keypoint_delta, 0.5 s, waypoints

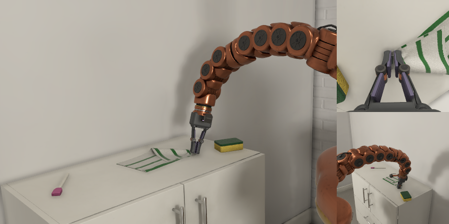R 77 426 1397, -24 95 -20, -95 -27 -17, 5. Camera 449, -1 20 98, 100 5 0

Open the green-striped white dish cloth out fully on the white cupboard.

R499495500532508505471491495
